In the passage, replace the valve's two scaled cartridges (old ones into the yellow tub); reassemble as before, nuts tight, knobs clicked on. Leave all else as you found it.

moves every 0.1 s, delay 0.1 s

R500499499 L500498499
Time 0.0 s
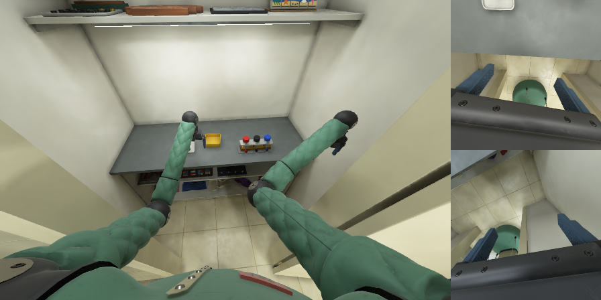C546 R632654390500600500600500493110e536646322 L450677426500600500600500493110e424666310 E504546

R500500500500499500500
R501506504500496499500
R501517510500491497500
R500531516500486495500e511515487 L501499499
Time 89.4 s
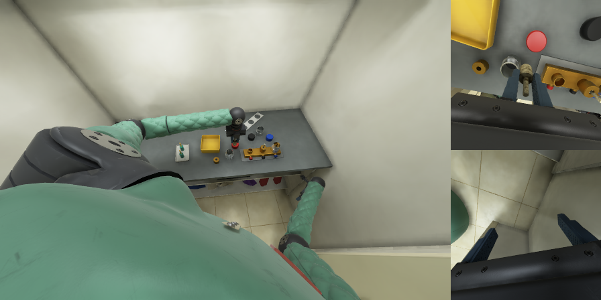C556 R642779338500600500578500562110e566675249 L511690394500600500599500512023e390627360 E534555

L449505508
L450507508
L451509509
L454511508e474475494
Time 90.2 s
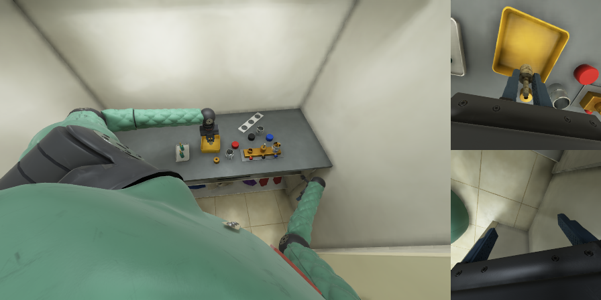C556 R642779338500600500578500562110e566675249 L473699402500600500599500512023e363606353 E534555

hold
hold
L500510499
L500520499
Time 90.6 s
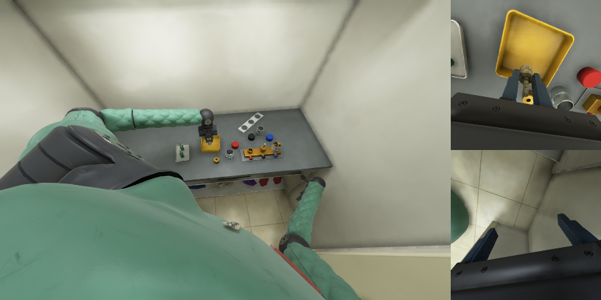C556 R642779338500600500578500562110e566675249 L473700402500600500599500512023e363607352 E534555

L500523498
L500518499
L501516498
L500512499
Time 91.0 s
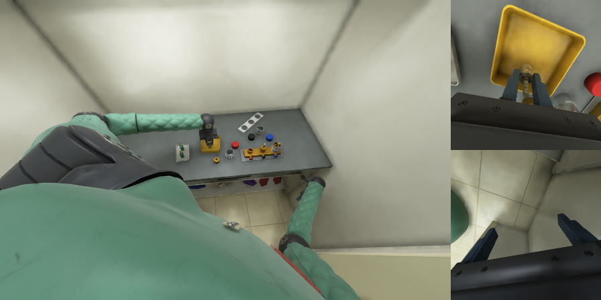C556 R642779338500600500578500562110e566675249 L473710402500600500599500512023e365612351 E534555

L500506499
hold
hold
L500498499
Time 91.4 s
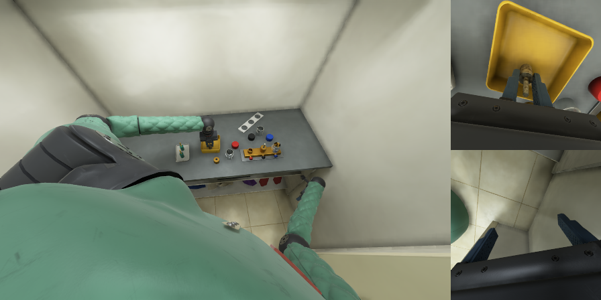C556 R642779338500600500578500562110e566675249 L473712402500600500599500512023e366613351 E534555

hold
hold
hold
L500498498500500500522
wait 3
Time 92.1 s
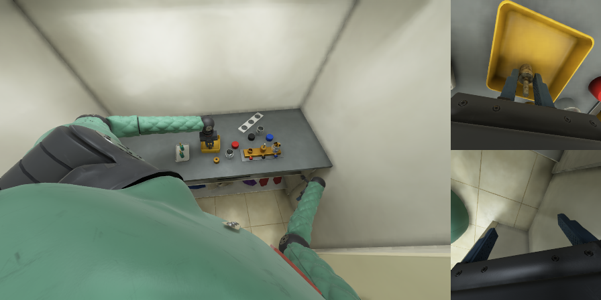C556 R642779338500600500578500562110e566675249 L473712402500600500599500512045e366613351 E534555

hold
L501487499
L501472499
L496459498
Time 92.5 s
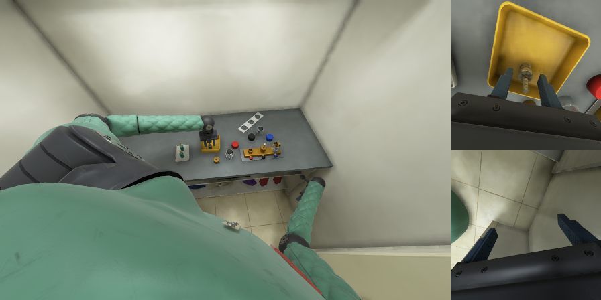C556 R642779338500600500578500562110e566675249 L473707402500600500599500512045e364610351 E534555

L490453496
L478456493
L466465489
L456477486
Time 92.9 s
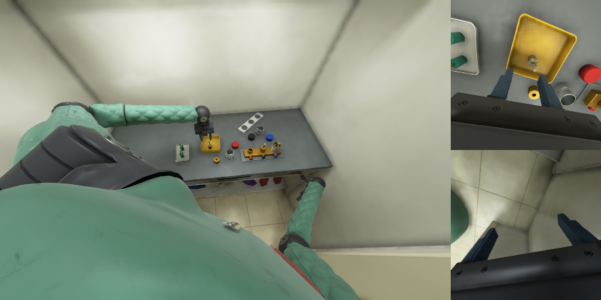C556 R642779338500600500578500562110e566675249 L464690399500600500599500512045e354593351 E534555

L452486485
L450494484
L449499484
L451504485
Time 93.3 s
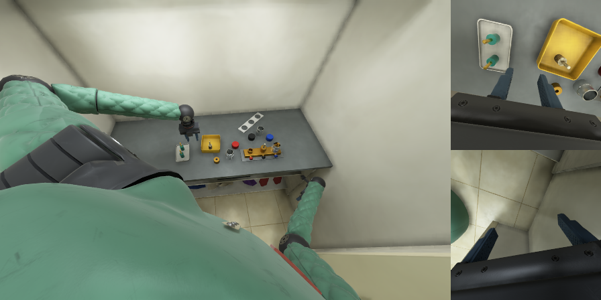C556 R643779338500600500578500562110e567675249 L444687393500600500599500512045e345567349 E534555

L452508485
L460512487
L471514491
L483510494
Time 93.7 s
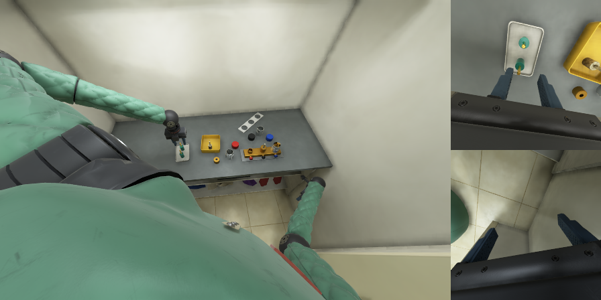C556 R643779338500600500578500562110e567675249 L426692389500600500599500512045e343551348 E534555

L493504497
hold
hold
L504510494
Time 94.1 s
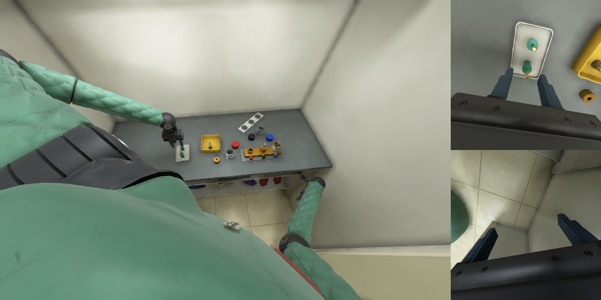C556 R643779338500600500578500562110e567675249 L425694388500600500599500512045e343551348 E534555

L506524489
L505533488
L503532492
L502528495
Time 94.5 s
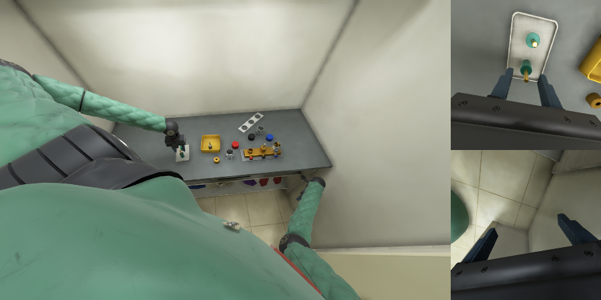C556 R643779338500600500578500562110e567675249 L426706385500600500599500512045e343564347 E534555

L502521497
L501510498
hold
L500498499
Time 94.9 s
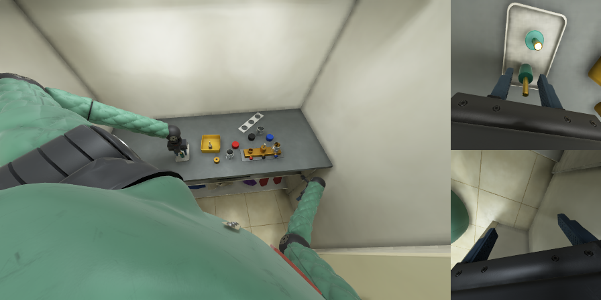C556 R643779338500600500578500562110e567675249 L427712384500600500599500512045e344570346 E534555

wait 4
L499498499
hold
hold
hold
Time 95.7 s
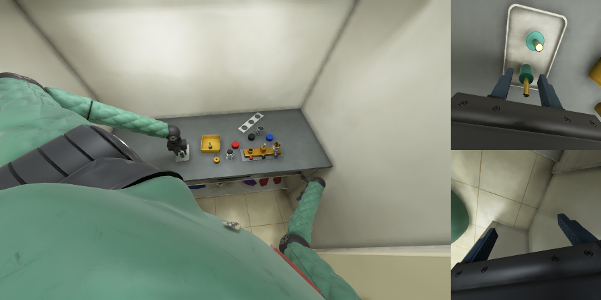C556 R643779338500600500578500562110e567675249 L427712385500600500599500512045e344570346 E534555

L501499499501500500460
L501499499501500500460
L500498498500500500460
L500498498500500500472
L500498499
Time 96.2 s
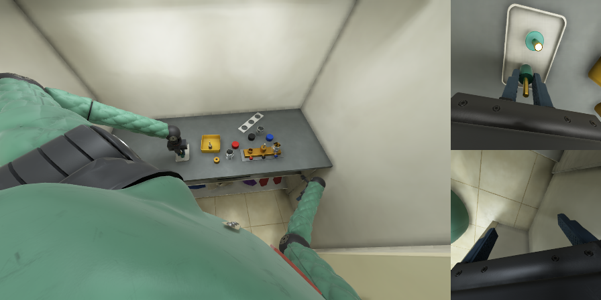C556 R643779338500600500578500562110e567675249 L427712384500600500599500512023e344570346 E534555

hold
L500491499
L501478499
L510470499
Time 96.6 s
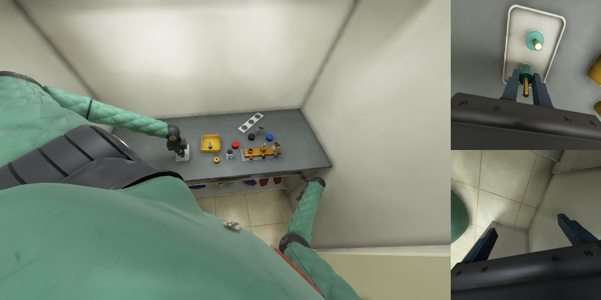C556 R643779338500600500578500562110e567675249 L427709384500600500599500512023e343566346 E534555

L526470500
L540476499
L547481500
L550485501
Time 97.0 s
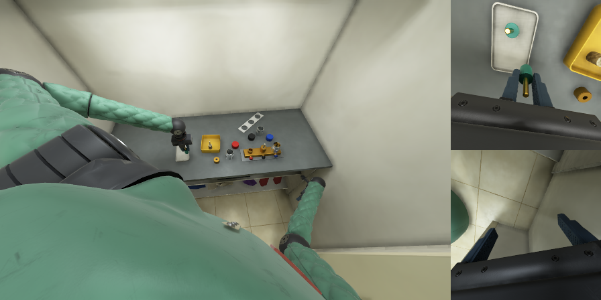C556 R643779338500600500578500562110e567675249 L442698385500600500599500512023e345572348 E534555

L551487501
L554488501e522552507
L552490501
L554490500
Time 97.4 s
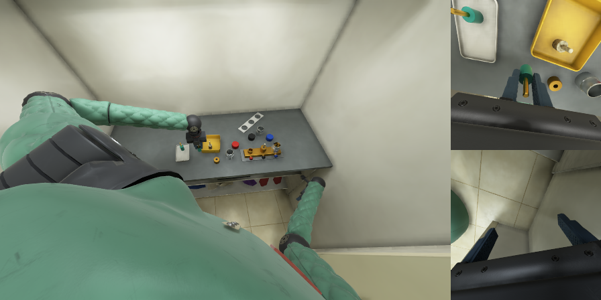C556 R643779338500600500578500562110e567675249 L464694386500600500599500512023e353592350 E534555

L552492500
L554492500
L552493501
L553494501
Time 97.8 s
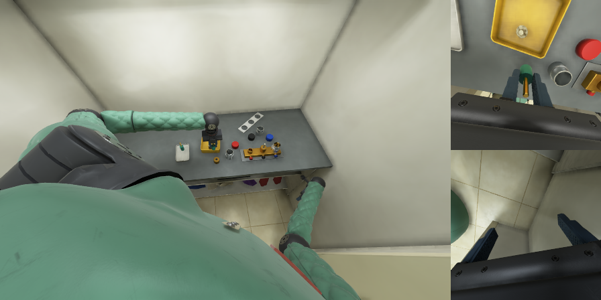C556 R642779338500600500578500562110e566675249 L486691387500600500599500512023e367612353 E534555

L554495501
L554495500
L552496500
L553498500
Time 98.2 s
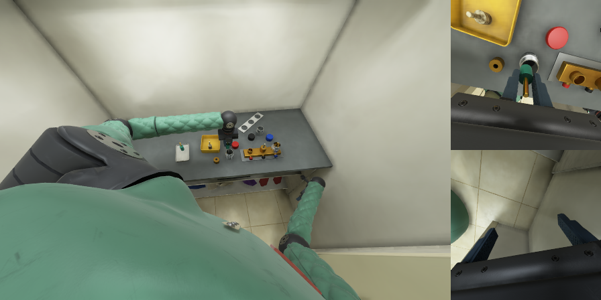C556 R642779338500600500578500562110e566675249 L509690387500600500599500512023e387627358 E534555

L552499501
L552501501e553521511
L552504500
L544508501
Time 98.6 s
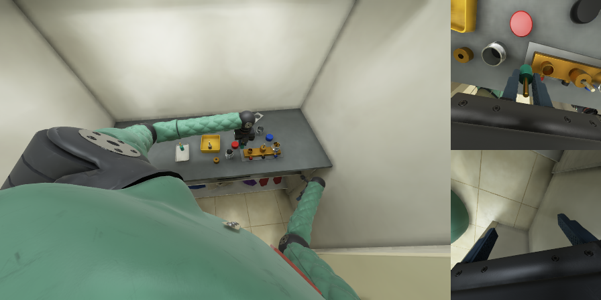C556 R642779338500600500578500562110e565675249 L531691388500600500599500512023e408637361 E534555

L531513499
L516512499
L506505499
hold
